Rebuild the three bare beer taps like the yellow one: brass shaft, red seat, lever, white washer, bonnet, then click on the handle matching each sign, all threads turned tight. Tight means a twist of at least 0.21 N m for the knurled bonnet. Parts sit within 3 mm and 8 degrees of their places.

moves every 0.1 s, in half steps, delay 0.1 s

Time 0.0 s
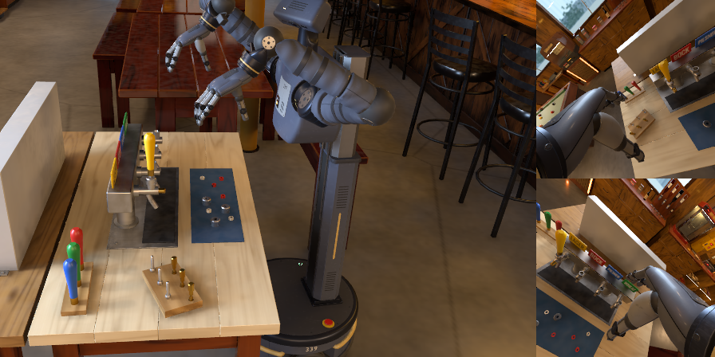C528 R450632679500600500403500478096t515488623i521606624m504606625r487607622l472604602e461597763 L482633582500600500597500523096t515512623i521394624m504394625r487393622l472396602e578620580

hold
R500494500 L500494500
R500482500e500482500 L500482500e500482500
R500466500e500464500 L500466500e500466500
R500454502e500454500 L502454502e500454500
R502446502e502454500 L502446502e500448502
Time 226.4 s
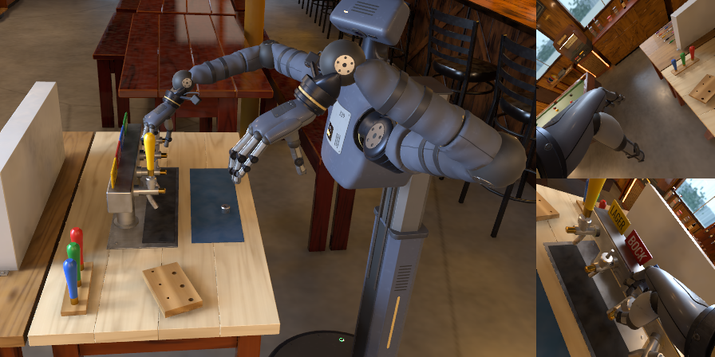C528 R428694667499600500423500436036t514520624i523572625m507572625r490540566l478539559e514628717 L509611468500600500598500520096t515512623i521394624m504394625r487393622l472396602e604598463

R451506576
R427506555
R449506509m498490498
R503502446m499498500
R547498430
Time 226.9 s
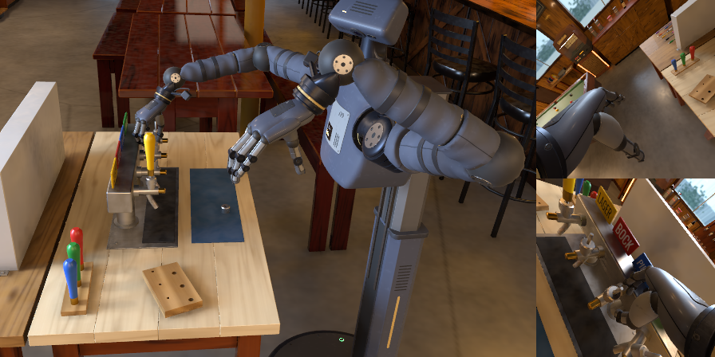C528 R419696675500600499423500436036t514521624i523572625m506571625r490540566l478539559e510630715 L508611469500600500598500520096t515512623i521394624m504394625r487393622l472396602e604598463

R568494456m500501501
R547496508
R496502564e513494509
R451506576
R424506557
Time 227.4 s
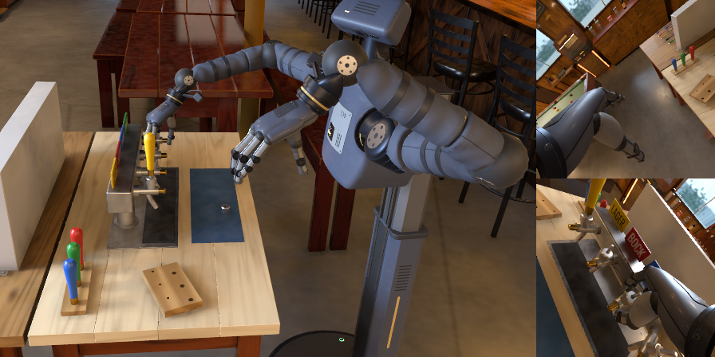C528 R427694672500600499424499435042t514521624i524572626m510582627r490540566l478539559e516629719 L510611467500600500598500520096t515512623i521394624m504394625r487393622l472396602e604598463

R442508521m498489497
R497508472m500498499
R526504456
R521498470m500502501
hold
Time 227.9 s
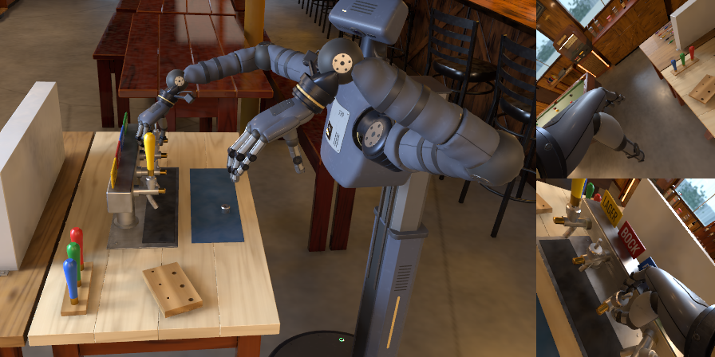C528 R422696672500600500423500436036t515521624i523572625m506572625r490540566l478539559e511629716 L509610469500600500598500520096t515512623i521394624m504394625r487393622l472396602e604598463

hold
R496504502
R500502502t500504501i500495500m500495500
hold
Rt500504500i500495500m500495500
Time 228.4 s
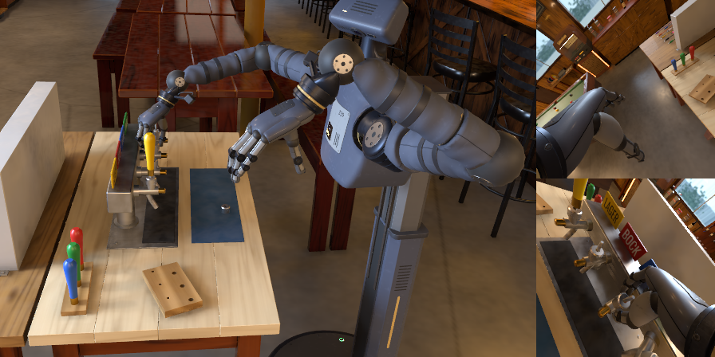C528 R422696671500600500423500436033t515522624i523570626m506570625r490540566l478539559e511629715 L509610468500600500598500520096t515512623i521394624m504394625r487393622l472396602e604598463

Ri500495500m500495500
Rt501501500i500495500m500495500
Ri500495500m500495500
Ri500494500m500495500
Rt500503499i500499499m500499499
Rt501516496i499494497m500494497r500500499l501500499
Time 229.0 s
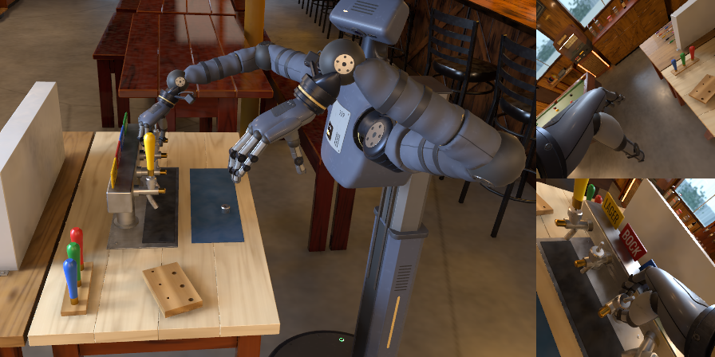C528 R422696671500600500423500436025t515523625i524563626m506563626r490540566l478539559e511629716 L509611468500600500598500520096t515512623i521394624m504394625r487393622l472396602e604598463

Rt503528492i498489496m499489495r500500497l501500497
Rt504534487i498484494m499485493
Rt504533488r500500497
R498498500500510500500i497484494m500484493r500500497l500500498
R498498498500528500500l500500498
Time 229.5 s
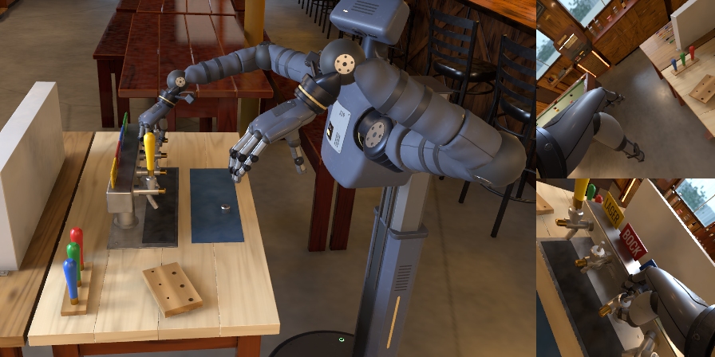C528 R422696671500600500423500436021t514526624i525562625m506562625r490540563l479540556e511629716 L509610468500600500598500520096t515512623i521394624m504394625r487393622l472396602e604598463

R498498500500544500500r500500497l500501498
R498498500500548500500
R498500502500548500500t509533487r500501497l500501498
R498500502500550500500e498492500
R498498504500540500500t513534487m498482491r500501498l500501498
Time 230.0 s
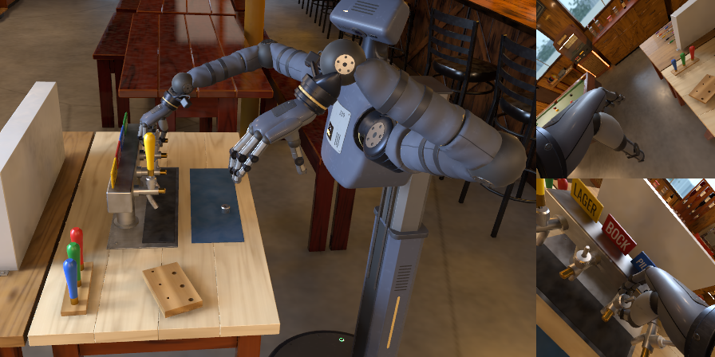C528 R422696671500600500406500466021t508526624i523560625m508563626r490540559l479541553e512628717 L509611468500600500598500520096t515512623i521394624m504394625r487393622l472396602e604598463

hold
Rt515533488i498488496m497481491r500501499
hold
Rt516534487r499501499l500500499
R498500504500520500500
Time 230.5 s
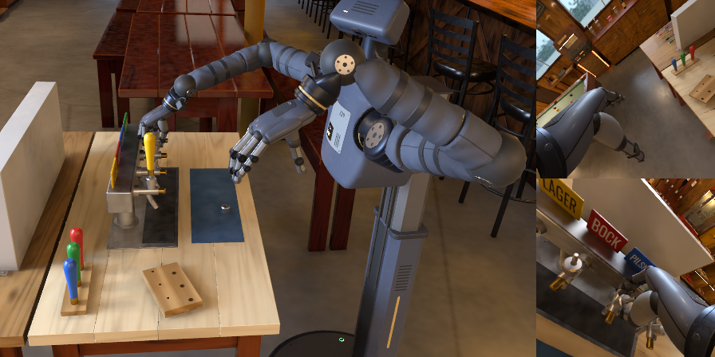C528 R422696671500600500402500482020t509526624i524559625m506563626r490541557l478542552e512627716 L509611468500600500598500520096t515512623i521394624m504394625r487393622l472396602e604598463

R498500504500550498500
R498500502500554500500t514534487i497486495m500483492r500502499
R498500502502532500500
hold
Rt516534487m498482491
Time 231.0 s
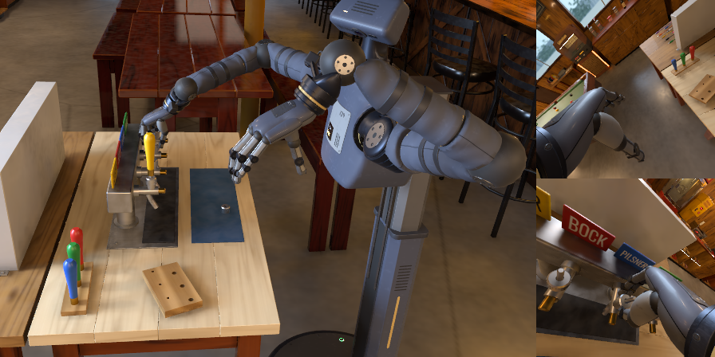C528 R422696671500600500400500510020t510526624i524559625m507563626r490543556l478542551e510627715 L509611468500600500598500520096t515512623i521394624m504394625r487393622l472396602e604598463

hold
Rt509518495i498493497m499490496
Rt499500500i500499500m501500500
Rt500499500i500502500m501501500
Rt500498500i500503500m500503500
